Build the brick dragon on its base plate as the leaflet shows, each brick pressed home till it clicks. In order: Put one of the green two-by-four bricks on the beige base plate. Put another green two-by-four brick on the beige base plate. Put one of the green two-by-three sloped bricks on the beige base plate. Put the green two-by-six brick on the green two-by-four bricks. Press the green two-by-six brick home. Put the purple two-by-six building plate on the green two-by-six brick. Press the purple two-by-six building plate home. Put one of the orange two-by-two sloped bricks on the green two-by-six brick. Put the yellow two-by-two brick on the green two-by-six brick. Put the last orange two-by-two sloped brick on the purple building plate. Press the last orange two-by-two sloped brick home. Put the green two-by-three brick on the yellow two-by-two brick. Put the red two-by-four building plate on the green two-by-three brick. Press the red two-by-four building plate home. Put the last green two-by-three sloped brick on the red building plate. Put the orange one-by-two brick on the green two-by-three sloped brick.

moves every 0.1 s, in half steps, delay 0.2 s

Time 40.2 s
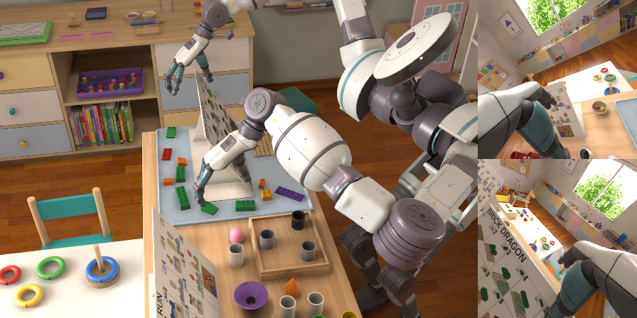C539 R453745657500600500415500448119t521486652i530630654m506630655e570642708 L484738516500600500585500552119t522514652i530370654m506370654e583710448

hold
R500494500e499484487 L501494502e493516503
R502480499e500456468 L501480502e483536506
R502464499e500432455 L502464499e477540513
R501450497e500424451 L502450499e476532520
R500446500e501430459 L502446499498500501500e477522524
R501450502498500501500e501444476 L501452502e481514522
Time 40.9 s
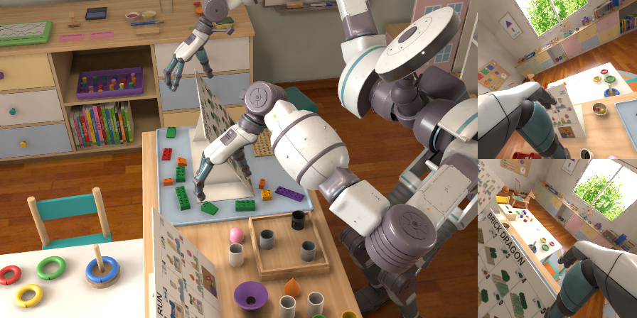C539 R453739657500600500415500448119t521486652i530630654m506630655e570635703 L484732517500600500585500552119t522514652i530370654m506370654e580716450

R499460503e500456494 L498460501e486504518
R498464501e498460501 L499464503e488500520
R497462499e498460501 L498462501e487502522
R499460498e497460499 L497464499e484510525
R499472498502500499500e494462500 L499474498e485518527
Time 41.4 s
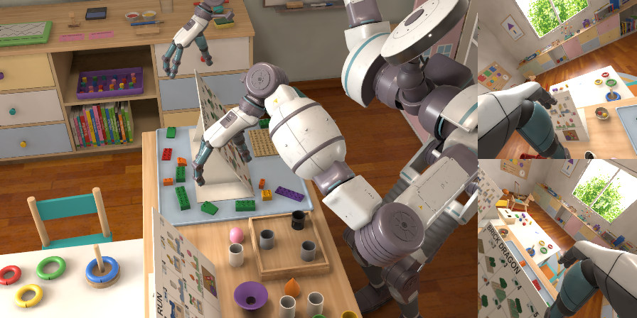C539 R453727657500600499415500448119t521486652i530630654m506630655e571620697 L484719517500600500585501552119t522514652i530370654m506370654e575719455

Re492478501 L499492498501500497500e485532527
Le489528517
L498506501
hold
hold
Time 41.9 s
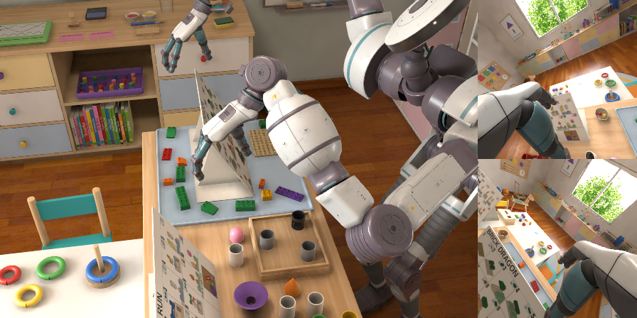C539 R453723657500600500415500448119t521486652i530630654m506630655e569613697 L484715516501600500585499552119t522514652i530370654m506370654e572724461

hold
Ri499500500m500494500
Ri496500500m500465495
R500500500i494500499m501435470
Ri493500499m502437449
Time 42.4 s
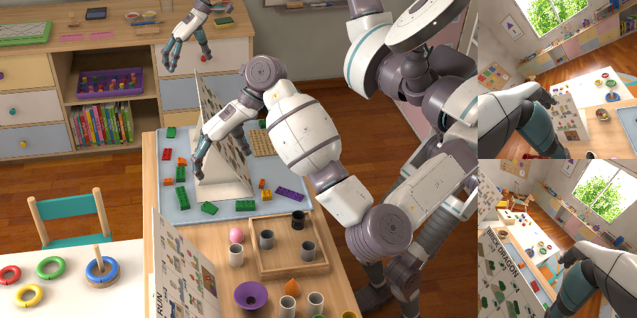C539 R453722657500600500415500448119t521486652i529630654m506626654e569613697 L484715516501600500585499552119t522514652i530370654m506370654e572724461

Rm503463447
Rm502488468
hold
Rm500499496
hold
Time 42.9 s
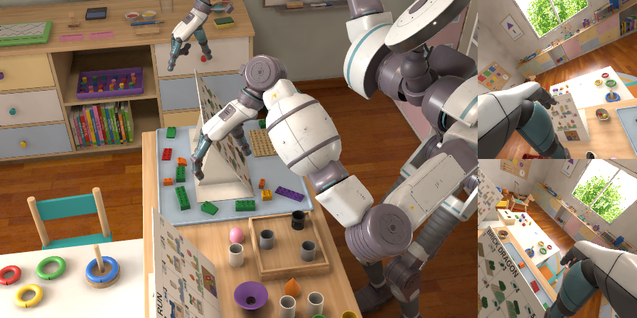C539 R453722657500600500415500448086t521486652i522630653m508555595e570613697 L484715516501600500585499552119t522514652i530370654m506370654e572724461

hold
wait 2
R496502495499494498500t500502500i500491502
R492506490497486499500t500505501i500488502
R482518477497478499500t500508501i500486501
R474530465497472497500t500509501i500489500
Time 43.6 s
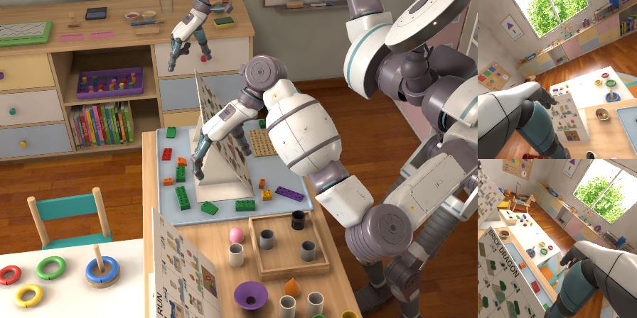C539 R452722656501600500416501445082t522488652i522624654m508555593e569613698 L484715516501600500585500552119t522514652i530370654m506370654e572724461

R464542452496468495500t500510500i500490500
R459548445494464496500t500511500i500490500
R460554440494462496500t500511500i500489500
R462560442497464497500t500511500i500489500
R466568445497464497500t500511500i500489500
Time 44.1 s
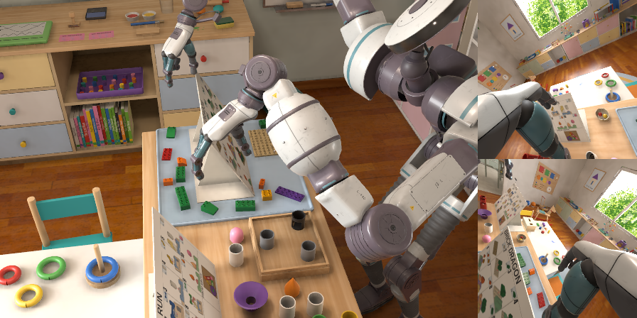C539 R445732644504600497435501424057t522503653i522606654m508555593e553627707 L484715516501600500585500552119t522514652i530370654m506370654e572724461

R468574446496464495500t499511500i500489500
R472580451496466495500t500511500i500496500e413596503
R476584456497468497500t500510500i500496500e422606509
R483580462497470497500t500505500i499500500e432598502
R488574468497470497500t500507499i501488498m500500498e439578485
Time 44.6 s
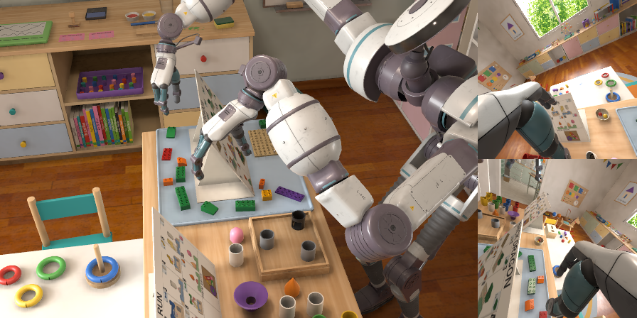C539 R437751630510599497463501407034t521519653i522592654m508555593e529649708 L484715516501600500585500552119t522514652i530370654m506370654e572724461

R492568469498468494500t500499500i500498500m501500500e441560469
R497562469498466494500t500502500m500500501
R497556471498466494500t500505500i500498500m500500501
R501550476499464496500t501518497i502484497m500500497
R505544479500464496500t500501500i500501500m499500500
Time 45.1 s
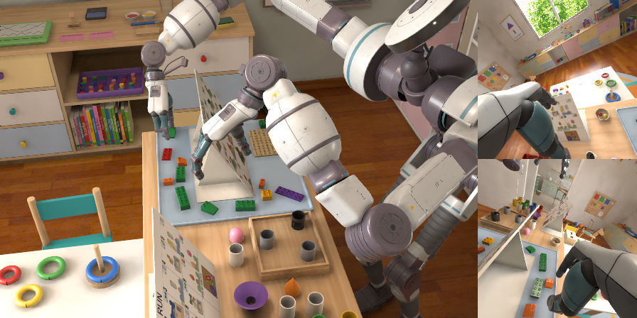C539 R434770622515599499492500400027t521524653i522588654m509554593e512669703 L484715516501600500585500552119t522514652i530370654m506370654e572724461

R507536480500464494500t500497501i499506501m500500501
R507532480500464494500
R508530482502464495500
R509528484502464495500t500499500
R511524485502462495500
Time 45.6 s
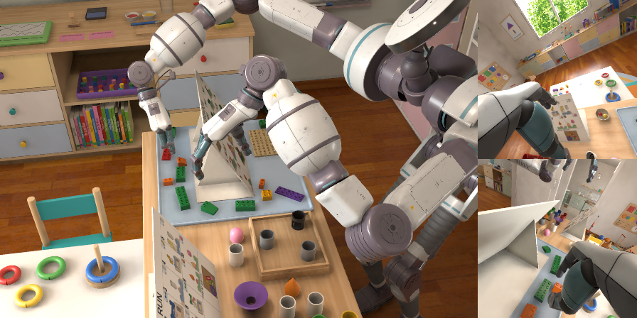C539 R436780617519598505526500403023t521528653i522588654m509554593e500676690 L484715516501600500585500552119t522514652i530370654m506370654e572724461

R512524487504462494500
R510520487504464494500
R511520489504464494500
R509518490505464496500
R508518488505464496500
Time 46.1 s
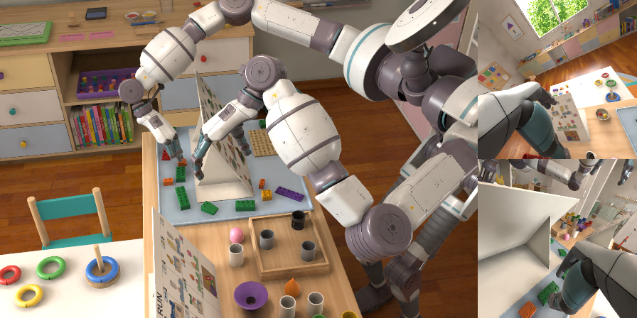C539 R439786614521597514556500417023t521528653i522588655m509554593e493680675 L484715516501600500585500552119t522514652i530370654m506370654e572724461

R508516488505464496500e482514449
R507516491505462496500e486514452
R506514493505462496500
R508514493507464497500
R506514493507464497500
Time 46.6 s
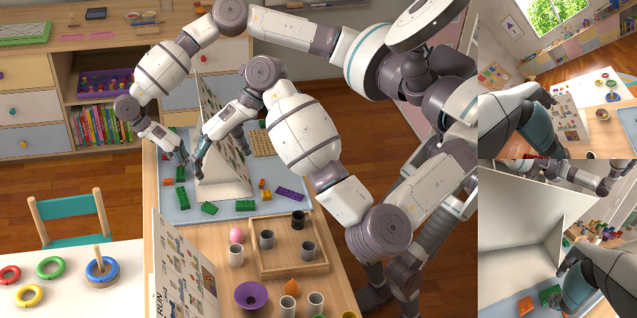C539 R441790612518596524581500441023t521528653i522588655m509554593e488683661 L484715516501600500585499552119t522514652i530370654m506370654e572724461

R506512493506464498500e491514467
R504510494506464498500e491522478
R505512496506462500500e494516479
R505510496506462500500e497510480
R505510496508464499500e497512482
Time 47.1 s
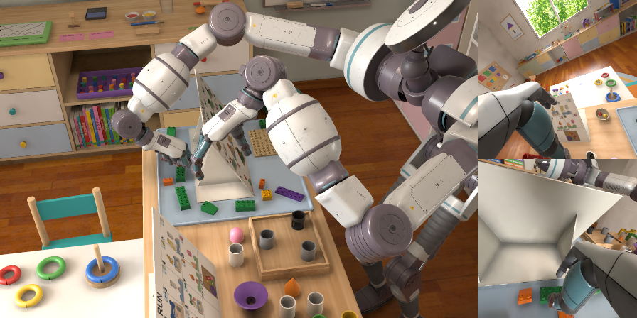C539 R442794611510594533596500471023t521528653i522588655m509554593e485687651 L484715516501600500585499552119t522514652i530370654m506370654e572724461

R503506497506466500500
R504508499506468500500
R502504499504474500500
R501504497504482500500
R502502499
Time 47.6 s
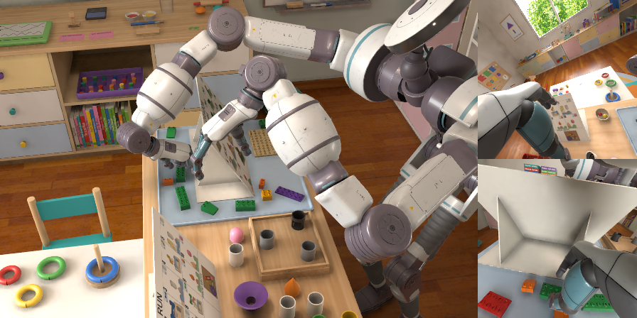C539 R442796610499592539600500503023t521528653i522588655m509554593e484688646 L484715516501600500585499552119t522514652i530370654m506370654e571724461

R500502500502496499500
hold
R500500500500500500500
hold
hold
R500516506
